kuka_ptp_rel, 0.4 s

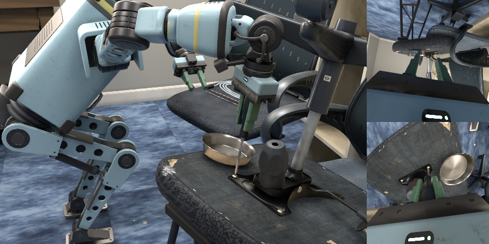R joints 49 119 -21 65 121 -97 -38, 362 -723 812, -12 4 -99, -10 99 5, 26. L joints 120 6 -84 111 57 -42 25, 419 -226 707, 4 -87 -50, 100 5 0, 40. Torso joints 122. Camera -22 -1484 1227, 27 86 -44, 96 -29 1

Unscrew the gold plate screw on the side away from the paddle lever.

R: PTP_REL {A1 3.81, A2 -3.68, A3 3.48, A4 0.83, A5 -7.08, A6 -2.62, A7 -46.03}
R: GRIP(0.0)
